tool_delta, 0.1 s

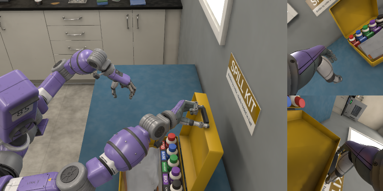R 214 703 769, 98 17 1, -1 0 100, 60, tips 15 -5 125, 15 97 126, 6 44 74, -10 40 66. L -101 836 1058, 0 100 0, -100 0 -1, 56, tips 15 -11 124, 23 -82 126, 6 -83 125, -10 -40 66. Base. Camera 1838, 0 62 78, 100 0 0

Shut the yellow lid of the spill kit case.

R501500502500500500501t500499499i500503499m500500500r500500501 L500500500500500500499t500500500i500501500m500500500r500500500 B500500500
